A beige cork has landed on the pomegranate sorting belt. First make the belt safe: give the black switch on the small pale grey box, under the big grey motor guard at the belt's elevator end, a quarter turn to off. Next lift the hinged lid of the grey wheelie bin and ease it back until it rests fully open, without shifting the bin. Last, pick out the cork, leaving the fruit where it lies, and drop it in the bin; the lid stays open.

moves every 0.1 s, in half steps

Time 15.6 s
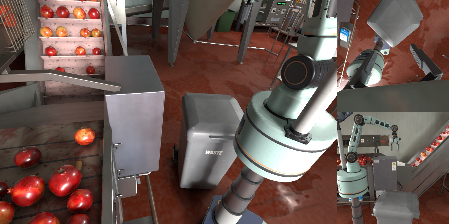C538 R602552529500600500550500586080e619470439

hold
R500502500
R500508500e500508500
R500516500e500518500
R500528500e500530500
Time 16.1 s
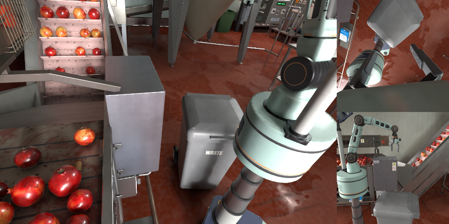C538 R602553529500600500550500586080e619471439

R502538500e500542498
R502550498e500550500
R500560498e500556500
R500568498e500558502
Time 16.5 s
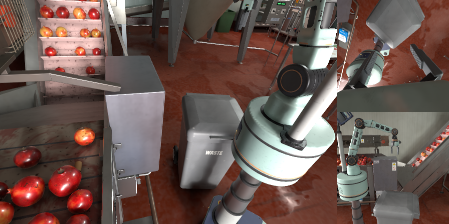C538 R602561529500600500550500586080e619478439

R500566500e500558502
R500564500e500558502
R500558500e500558500
R500558498e500558500
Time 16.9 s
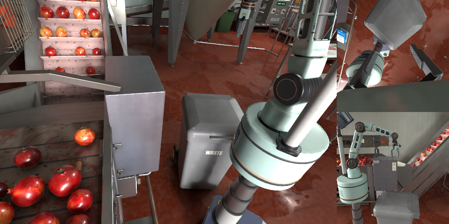C538 R602572529500600500550500586080e619487440

R500554498e500558500
R500556498e500558500
R502558500e500558500
R502556500e500558500
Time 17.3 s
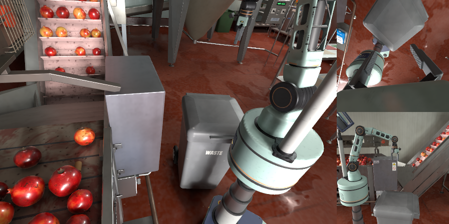C538 R602581529500600500550500586080e619496439

R502558500e500558500
R500556500e500558500
R500554498e500558500
R500556500e500558500
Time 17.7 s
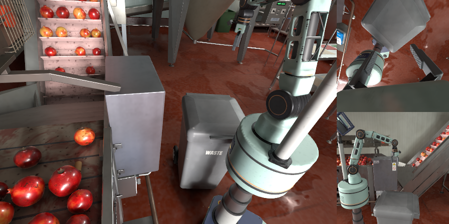C538 R602590529500600500550500586080e619505440

R500554500e500558500
R500558500e500558500
R500558500e500558500
R500556498e500558500
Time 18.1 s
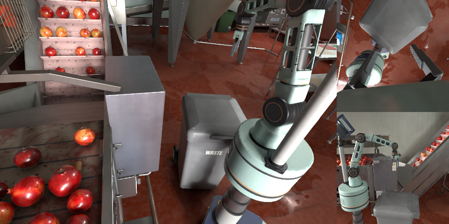C538 R602599529500600500550500586080e619515440

R500556498e500558500
R500558498e500558500
R500558500e500558500
R500558500e500558500
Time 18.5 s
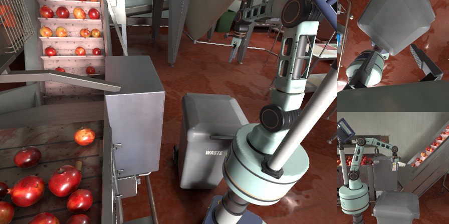C538 R602608529500600500550500586080e619524439

R502556500e500558500
R502556500e500558500
R500556500e500558500
R500556500e500558500
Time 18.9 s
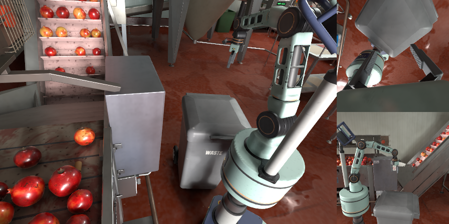C538 R602617529500600500550500586080e619533439

R500552500e500558498
R500546498e501558496
R500536498e501548496
R500524500e500532498
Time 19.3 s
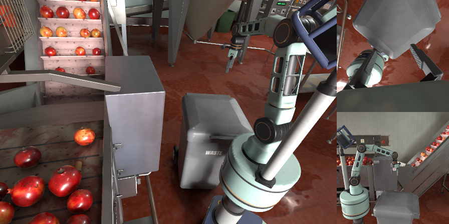C538 R602624529500600500550500586080e619542439

R500512500e500516500
hold
hold
hold
R480526490500502498460
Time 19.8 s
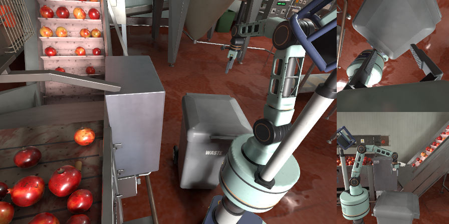C538 R602625529500600500550500586080e619544439

R458554477499506496460
R429588459498508491460
R411608443498512489500
R404620428498512487460
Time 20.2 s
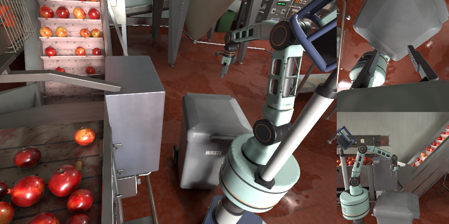C538 R593636525503600499553499585054e616544440

R404624418500512488471
R406622408502510490500
R410620400502510490500
R417618394504510493500
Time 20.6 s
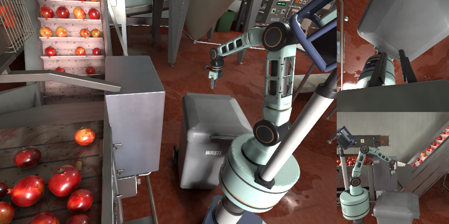C538 R578655511509600499559495581025e609546440

R421616386504510493500
R424614381503510495500
R427610377503512495500
R431610374503512496500
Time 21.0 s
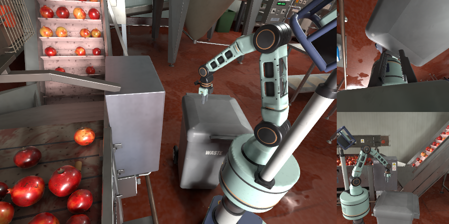C538 R566674493514599500563491577025e599548440

R434608372504514499500
R435608369504516499500
R435608369504518501500
R438612369504520501500
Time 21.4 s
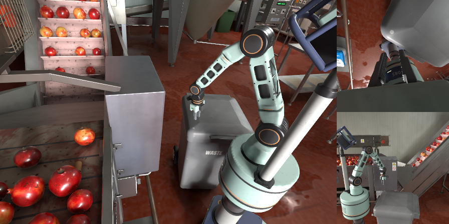C538 R555691473515599501569488571025e586553438

R438614373505520503500
R437618377507520505500
R432622380507518507500
R435628387508516512500
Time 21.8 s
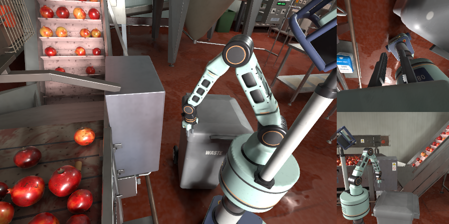C538 R545710454514599503577488563025e567563433

R438634394509514514500
R442640403513512519500
R444648413514508523500
R447652420514502531500
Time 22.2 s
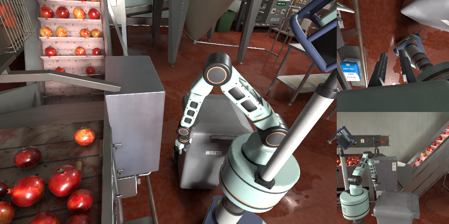C538 R535732438506599508582490557025e548579420

R449656429515494538500
R447660438515486546500
R447662447518480553500
R442660456518474561500e441710398
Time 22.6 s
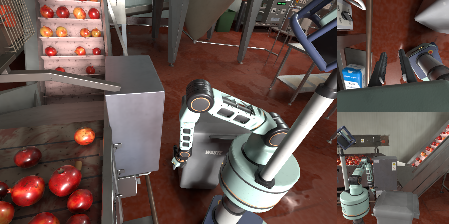C538 R526757427484597516580503560025e534605405

R433654466519472567500e460728406
R415638479516470575500e477732430
R398620492513474580500
R375598503504478582500
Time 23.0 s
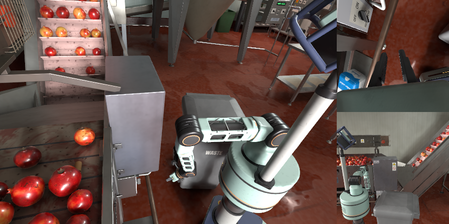C538 R514780423447583520565524572025e528639392

R358580514498484583500
R352556525491488578500e522666553
R361536533488492569500e526642562
R385518532487494556500e526606554
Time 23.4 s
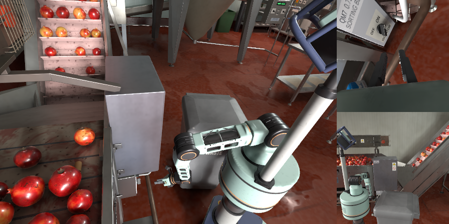C538 R492791426417554513544549575025e531667398

R415506528489496543500
R447500520493498527500
hold
hold
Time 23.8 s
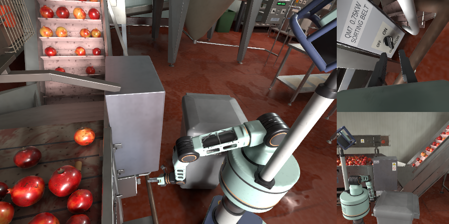C538 R481792429408538510532560573025e534677403

hold
hold
hold
hold
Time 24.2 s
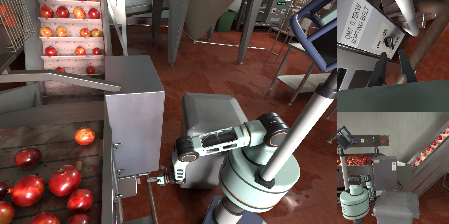C538 R481792429408537510532560573025e534678404

hold
R498498500
hold
hold
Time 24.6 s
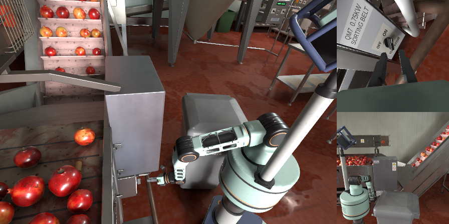C538 R481792430408537510532560573025e534677404

hold
hold
R478506500
R454514497
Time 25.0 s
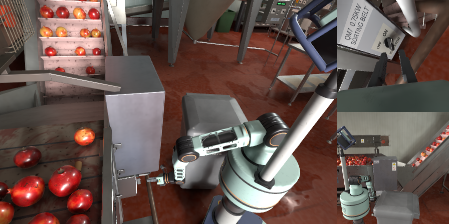C538 R479792429408537510532560573025e534677404

R437520498
R435522497
R443518499
R451518500
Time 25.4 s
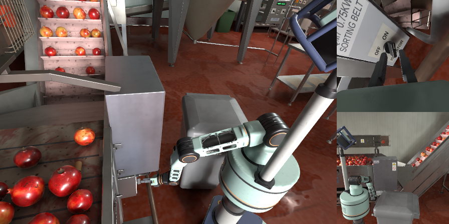C538 R469796429408537510532560573025e535681406

R459514502
R465512503
R475508503
hold
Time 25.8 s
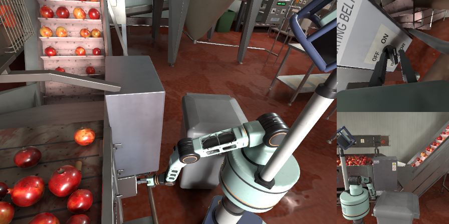C538 R464798429408537510532560573025e536684407

hold
R496502501500500500475
hold
hold
hold
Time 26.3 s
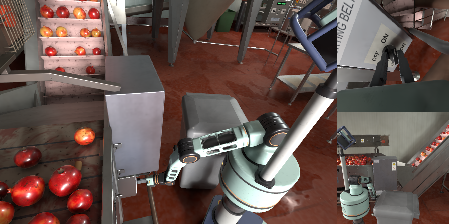C538 R464798430408537509532560573016e537684407

hold
hold
hold
hold
R498498500529490496500
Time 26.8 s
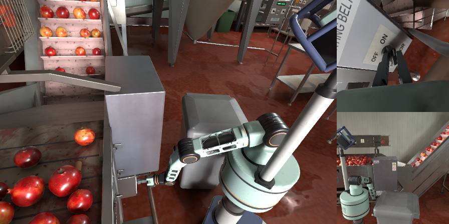C538 R464798430407537509531561573015e537685408

R498498500561478492500e506508450
R498498500596462489500
R496500499619454487500
R494498499627450487500
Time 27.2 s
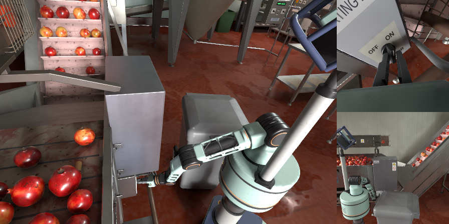C538 R465798430407537509517519597014e538687400

R492498498629450487500e524524433
R490498498625452486500e518518451
R490498498619454487500e510510471
R488498498610456489500e504504489
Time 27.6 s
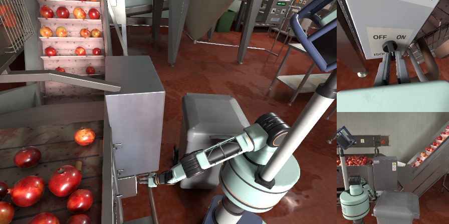C538 R465798430408538509490455589011e542690390

R488498498600460491500e497498504
R488496498575470495500e496498507
R490496498546482497520
R490496498520492500500
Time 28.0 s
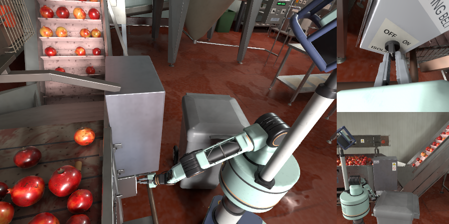C538 R465798430408538510477427564011e541690391

R490496498506498499500
hold
R498500502500500500500
hold
